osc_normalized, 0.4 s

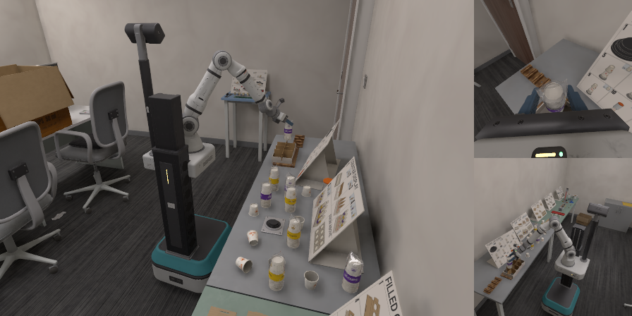R 436 -508 993, 62 -51 -60, -64 -77 1, 54. Base. Camera -1353 -864 1606, 84 33 -43, 37 -93 -1

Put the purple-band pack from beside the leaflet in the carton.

[0.131, -0.103, -0.127, 0.000, 0.000, 0.000, 0.24, 0.000, 0.000, 0.000]
